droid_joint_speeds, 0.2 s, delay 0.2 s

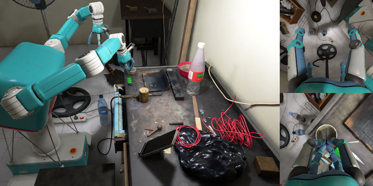R joints 133 13 -87 58 -75 69 -13, 563 159 53, 27 24 -93, -1 -97 -25, 5, tips 0 -12 123, 12 0 123, 0 7 122, -7 0 122. L joints 112 97 -54 119 -57 110 -33, 392 341 146, 0 0 -100, 0 -100 0, 126, tips 0 73 123, 73 0 123, 0 -73 123, -73 0 123. Torso joints 86. Camera 528 -922 647, 8 81 -59, 100 -10 0

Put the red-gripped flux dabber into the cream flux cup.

[0.00, 0.00, 0.00, 0.00, 0.00, 0.00, 0.00, 0.88, 0.000, -0.020, 0.000, 0.022, 0.000, 0.000, 0.000, 0.029, 0.002, -0.029, 0.000, 0.002, 0.00, 0.00, 0.00, 0.00, 0.00, 0.00, 0.00, 0.00, 0.000, 0.000, 0.000, 0.000, 0.000, 0.000, 0.000, 0.000, 0.000, 0.000, 0.000, 0.000, 0.000]
